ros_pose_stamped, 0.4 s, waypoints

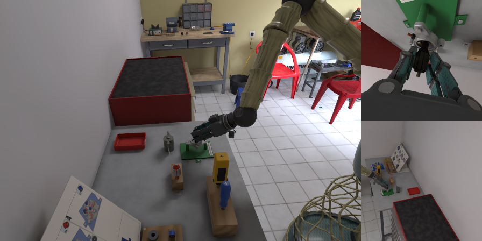R 828 -25 111, 77 -18 -61, 23 97 0, 31. Camera 729 699 695, 20 -79 -57, -98 -22 -4
pose: {position: {x: 0.8284, y: -0.0248, z: 0.1112}, orientation: {x: 0.103, y: 0.892, z: -0.049, w: 0.437}}
gripper: {position: 0.0313}

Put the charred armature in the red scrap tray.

pose: {position: {x: 0.8363, y: -0.0229, z: 0.1756}, orientation: {x: 0.136, y: 0.892, z: -0.033, w: 0.430}}
gripper: {position: 0.0000}
